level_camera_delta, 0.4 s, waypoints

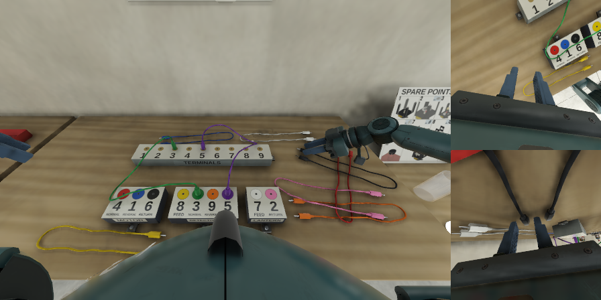R 316 411 408, -63 70 34, -47 0 -88, 30. L -419 221 212, 22 94 25, 75 0 -66, 30. Base. Head 0 46. Camera 432, 0 72 70, 100 0 0

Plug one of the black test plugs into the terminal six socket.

R500508500500500500500 L500500500 B500500500 E501500
